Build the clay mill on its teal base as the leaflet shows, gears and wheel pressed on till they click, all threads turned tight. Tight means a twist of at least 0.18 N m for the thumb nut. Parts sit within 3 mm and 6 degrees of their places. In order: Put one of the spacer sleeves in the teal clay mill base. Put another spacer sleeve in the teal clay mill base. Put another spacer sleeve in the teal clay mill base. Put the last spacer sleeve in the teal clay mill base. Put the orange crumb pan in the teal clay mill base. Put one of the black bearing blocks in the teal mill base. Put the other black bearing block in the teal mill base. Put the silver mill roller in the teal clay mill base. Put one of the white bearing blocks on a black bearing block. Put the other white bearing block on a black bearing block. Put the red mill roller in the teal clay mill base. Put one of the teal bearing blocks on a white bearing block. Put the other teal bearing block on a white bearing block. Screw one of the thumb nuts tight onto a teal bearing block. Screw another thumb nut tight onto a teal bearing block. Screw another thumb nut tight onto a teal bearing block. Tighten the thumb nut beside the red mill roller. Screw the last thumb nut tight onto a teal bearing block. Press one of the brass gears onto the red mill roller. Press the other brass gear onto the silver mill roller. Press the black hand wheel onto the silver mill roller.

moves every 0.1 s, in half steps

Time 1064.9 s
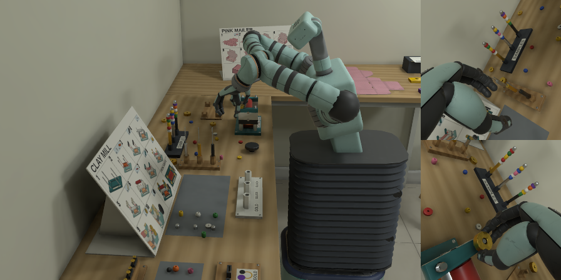C525 R530665684499600499406499467017t508525603i521556605m505553604e549618767 L515639596500600500586500449040t512487604i520434605m505434605e596616550

hold
Rt514522492
R505496495500504498500t514525489i497486495m499492497
R505496493500516498500t514528487i497485494m499491496e495492481
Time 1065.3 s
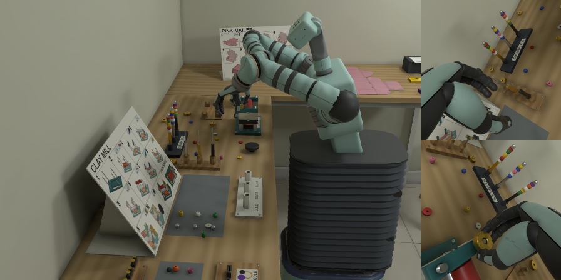C525 R530665684500600500405500469017t509525604i520556605m505553604e549617766 L514639596500600500586500449040t512487604i520434605m505434605e596616550

R506496491500530500500i497484494e494480468
R504496489500536500500t515528487e498466457
R504496489500534500500e500466455
R504496489500522500500t517529487
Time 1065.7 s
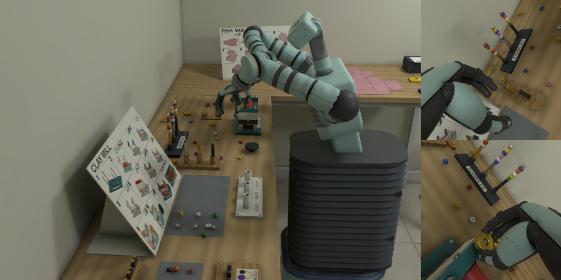C525 R530665684499600500400499493017t507525603i520555605m504553604e549611759 L515639597500600499586500449040t512487604i520434605m505434605e596616550

hold
R502496490
Rt519529486
Rt515523491i498489496m500492497
Rt506508498i499496499m500497499
R504494491t500499500i500501500m500501500
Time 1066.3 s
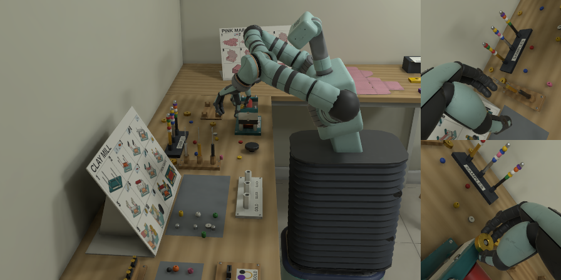C525 R530665683499600500400499494018t506524603i521555605m504554604e549610758 L515639597500600499586500449040t512487604i520434605m505434605e596616550

R504494491t501499500i500502500m500501500
R503494493t502499500i500503500m500502500
R505494497t502500500i500503500m500501500
R504492501t502495500i500506500m500505500
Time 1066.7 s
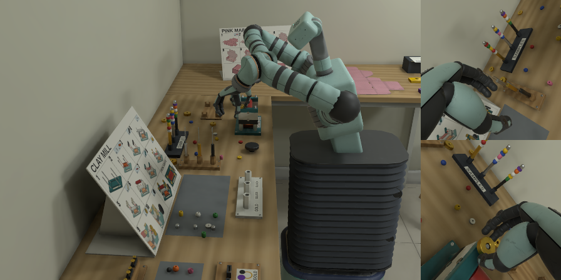C525 R530665682499600500400499494024t506521604i521558605m504558605e549609757 L515639596500600500586500449040t512487604i520434605m505434605e596616550

R502484502t505488500i500511500m501512500
R499474506t506488500m501513500
R482468519500502500500t504493500m501507500
R461470535500504500500m501501500
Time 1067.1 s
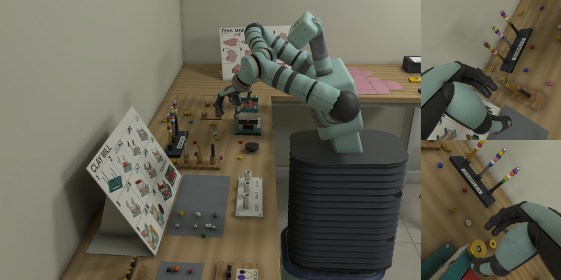C525 R528660683499600500400499495047t512510604i521568605m505570605e550607760 L515639596500600500586500449040t512487604i520434605m505434605e596616550

R438494547500504500500t501500501
R419520550500506500500
R412532549500506500500
R410534544500504500500
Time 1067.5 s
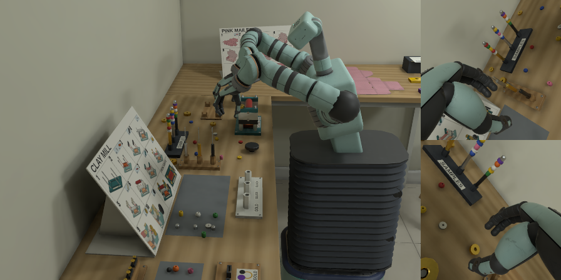C525 R512663694501600500400501499047t512509605i521569605m505568605e550616768 L514639596500600500586500449040t512487604i520434605m505434605e596616550

R411534542502504502500
R411534540502506502500
R409532540500506502500i499500501
R407532540500504502500
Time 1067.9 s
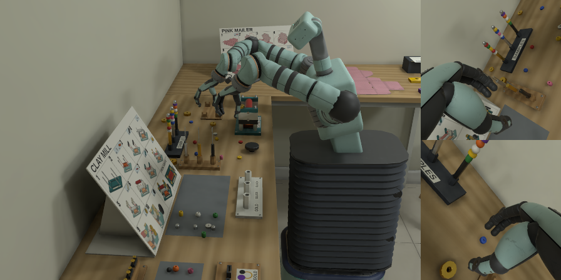C525 R491671703501600500400501503046t513510605i520569605m505568605e547626770 L515639596500600500586500449040t512487604i520434605m505434605e596616550

R407532538500504502500
R406530535500506502500
R406528533499506504500
R404526533499504504500
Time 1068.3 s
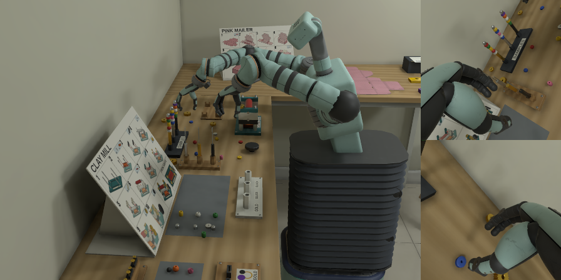C525 R470678711501600500400501506046t513510605i520569606m505568605e543635766 L514639596500600500586500449040t512487604i520434605m505434605e596616550

R402524533500504502500
R407524529500504502500
R422520524499504504500
R442514516501504504500
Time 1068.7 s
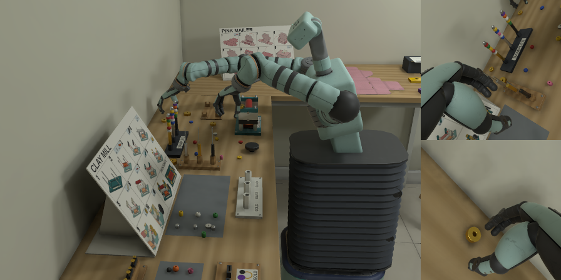C525 R450684717501600499400501509046t513510605i520569606m505568605e538642753 L514639596500600500586500449040t512487604i520434605m505434605e596616550

R472506509
R493498503
hold
R504496499
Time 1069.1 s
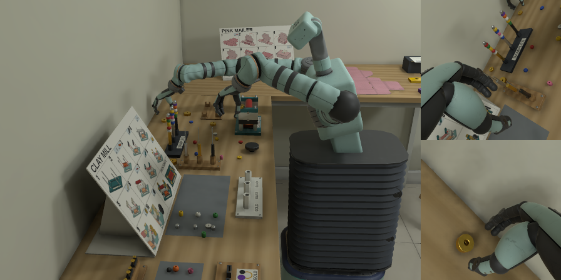C525 R446685718500600500401500510046t513510605i520569606m505568605e537643747 L515639596500600500586500449040t512487604i520434605m505434605e596616550

R505500497t500503500i500497500m500498501
R503516486t500505500i500495500m500495501
R502532476498500502500m500495500
R503534482t500501500i500499500m500499500
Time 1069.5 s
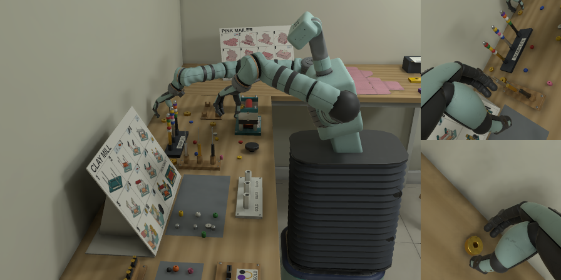C525 R446689715500600500401500510039t513513605i520565606m505565606e537645746 L514639596500600500586500449040t512487604i520434605m505434605e596616550

R505524495t501509499i500495499m500495499
R506512501t500502500i500499500m500499500
Rt500508499i500495499m500495499
Rt500498500i500501500m500501500
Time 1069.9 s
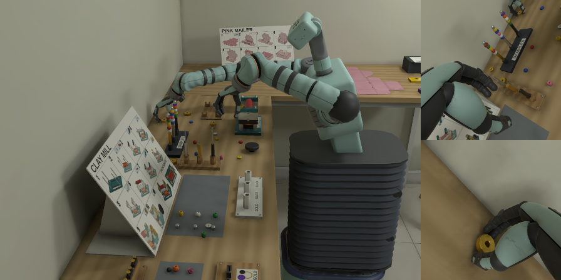C525 R446693714499600499401499510029t513519604i520561605m505561605e537647745 L515639596500600500586500449040t512487604i520434605m505434605e596616550

hold
Rt500496500
hold
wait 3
Rt500506500i500495500m500495500
